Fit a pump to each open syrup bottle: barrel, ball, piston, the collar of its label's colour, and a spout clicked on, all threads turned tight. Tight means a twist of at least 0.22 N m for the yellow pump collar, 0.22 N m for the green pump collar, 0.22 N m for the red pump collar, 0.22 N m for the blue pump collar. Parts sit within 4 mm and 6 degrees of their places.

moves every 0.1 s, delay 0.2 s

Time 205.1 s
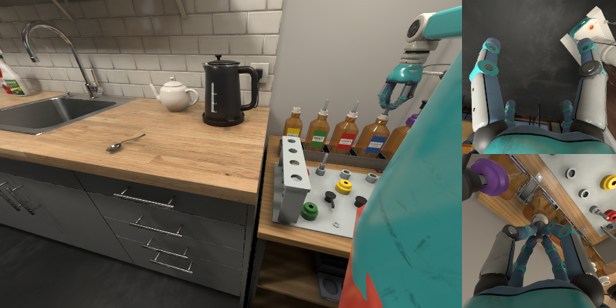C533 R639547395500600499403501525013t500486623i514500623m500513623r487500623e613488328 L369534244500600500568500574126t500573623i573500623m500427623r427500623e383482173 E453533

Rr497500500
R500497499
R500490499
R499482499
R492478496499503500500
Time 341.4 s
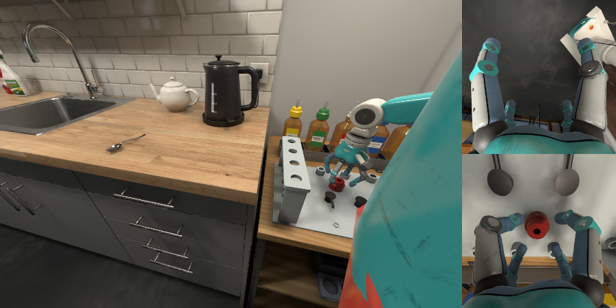C533 R592593356500600501449499586062t500463623i538500623m500538623r462500623e626509300 L369534244500600500568500574126t500573623i573500623m500427623r427500623e383482173 E453533

R502516500t500498501i502500501m500502501r498500501
R500509500
Rt500497501i505500501
hold
Rt500505500i495500500m500495500r504500500
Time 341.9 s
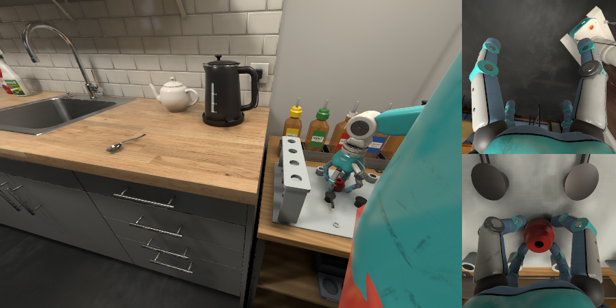C533 R593602356500600501449499586054t500466623i533500623m500533623r467500623e623514301 L369534244500600500568500574126t500573623i573500623m500427623r427500623e383482173 E453533

Rt500506500r505500500
Rt500506500m500494500r505500500
Rt500506500i494500500m500495500r505500500
Rt500506500i494500500m500495500r505500500
Rt500506500m500494500r505500500
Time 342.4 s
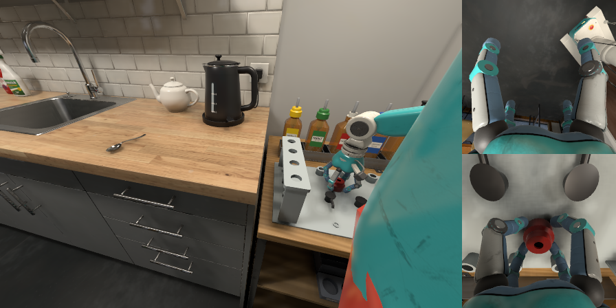C533 R593602356500600501449499586046t500471624i530500623m500530623r469500623e623514301 L369534244500600500568500574126t500573623i573500623m500427623r427500623e383482173 E453533

Rt500501500m500499500r505500500
Rt500506498i493500498m500493498r506500498
Rt500515493i480500491m500480491r518500492
Rt500523489i470500484m500469484r529500485
R501497499t500524487i467500481m500467481r531500482
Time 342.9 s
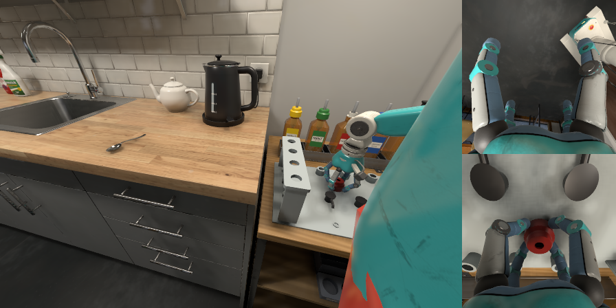C533 R593602356500600501449499586040t500474624i527500624m500528624r473500623e623514301 L369534244500600500568500574126t500573623i573500623m500427623r427500623e383482173 E453533

R502489499t500523488i468500482r530500483
R504479499t500517492i476500489m500476489r522500490
R507465502t500516493i477500490
R510454507
R510451513i477500489
